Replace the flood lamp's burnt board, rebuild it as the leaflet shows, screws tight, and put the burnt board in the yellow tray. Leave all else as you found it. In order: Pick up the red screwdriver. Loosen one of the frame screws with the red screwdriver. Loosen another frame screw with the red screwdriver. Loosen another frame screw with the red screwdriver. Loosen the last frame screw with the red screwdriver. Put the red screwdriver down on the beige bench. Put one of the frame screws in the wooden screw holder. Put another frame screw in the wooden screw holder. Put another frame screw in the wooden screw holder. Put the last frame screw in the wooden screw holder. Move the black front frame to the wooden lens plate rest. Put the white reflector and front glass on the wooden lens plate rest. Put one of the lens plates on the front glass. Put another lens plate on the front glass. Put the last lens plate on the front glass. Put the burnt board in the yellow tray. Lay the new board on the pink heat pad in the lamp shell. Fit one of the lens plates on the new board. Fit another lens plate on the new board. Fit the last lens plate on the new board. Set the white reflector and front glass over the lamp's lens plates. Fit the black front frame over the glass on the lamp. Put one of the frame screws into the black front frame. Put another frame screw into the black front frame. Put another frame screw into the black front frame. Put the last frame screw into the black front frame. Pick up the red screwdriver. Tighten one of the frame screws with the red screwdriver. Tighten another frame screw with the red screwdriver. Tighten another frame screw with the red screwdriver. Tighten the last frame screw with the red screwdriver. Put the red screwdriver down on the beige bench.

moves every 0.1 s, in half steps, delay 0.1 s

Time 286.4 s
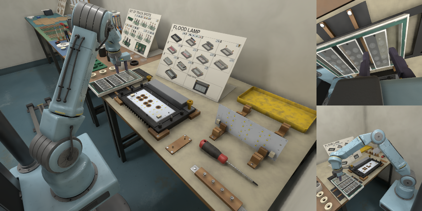C538 R440610471501600506586496551038e447530394

R534480430527558497500
R533486429527560497500
R533488429529560498500
R535490428527560497500
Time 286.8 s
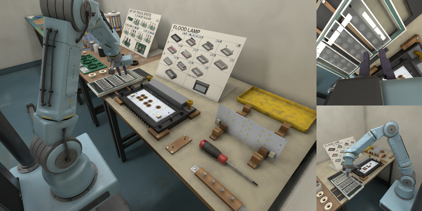C538 R447606455510596524599488507021e441517375

R534494430525558496500
R533496433525556496500
R528498440522550498500
R524500447520544499500
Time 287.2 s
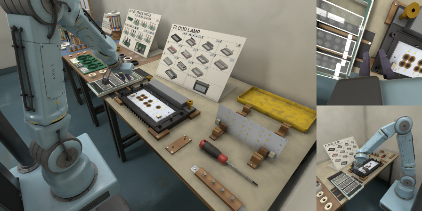C538 R455605440526590535592489462021e430510361

R522502453518540498500
R521502454516536497500
R522506459516534497500
R521508461516534497500
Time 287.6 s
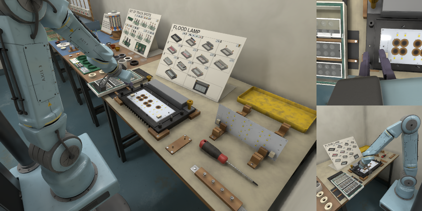C538 R460606430537585538577494437021e424507354

R517510466511530498500
R512514474509522499500
R507514486506512500500
R502508494
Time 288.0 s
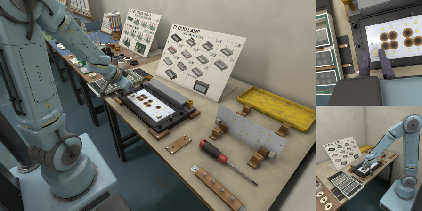C538 R463608423545581537563500423021e422507352

R501502498500502500500
hold
hold
R500508500
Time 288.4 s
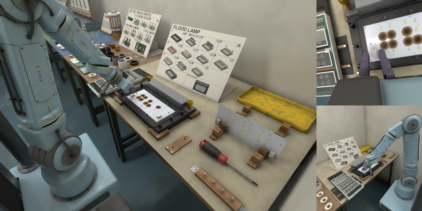C538 R463609422546581537562500422021e423507352

R500516500
R501524498
R501526496
R503518497
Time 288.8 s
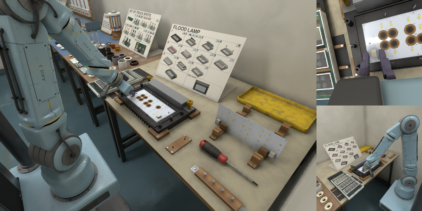C538 R463613422546581537563500422021e424508355

R504508495
R502502494
hold
hold
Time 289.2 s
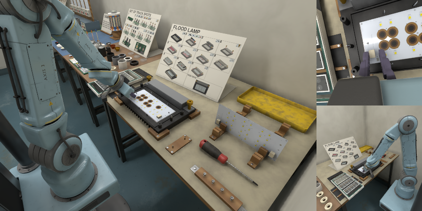C538 R464615421546581537563500422021e425508357

R501500498500500500479
hold
hold
hold
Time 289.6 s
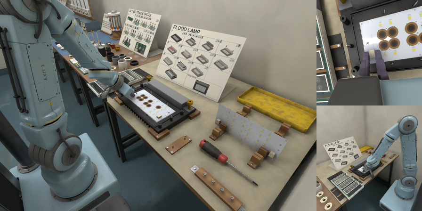C538 R464615421546581537563500422013e425508357

hold
hold
hold
R502494501
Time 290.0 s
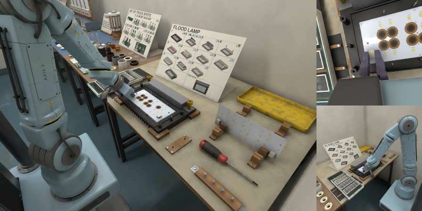C538 R464615421546581537563500422012e425508357

R502486501
R500484500
R498486499
R500490500
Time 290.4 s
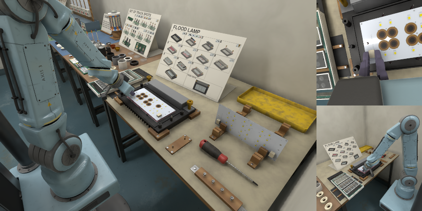C538 R464612421546581537562501422012e424508355

hold
hold
hold
R503486499
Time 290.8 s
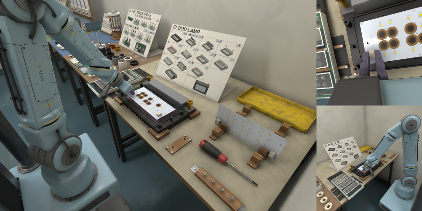C538 R464611421546581537563500422012e423507353

R508472496
R524458487
R541450481
R554450475
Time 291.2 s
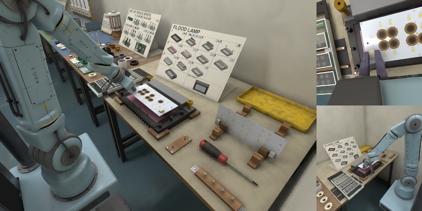C538 R468604420546581537563500422012e422507348

R563458474
R567462474499498497500
R570466472
R572468473
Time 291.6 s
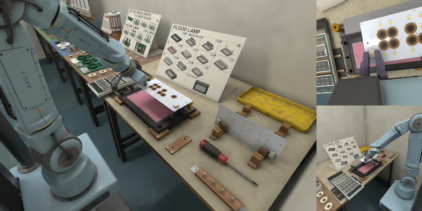C538 R481595414546581537563500422012e420506342

R575472474
R577474477498498499500
R581476477
R583478477
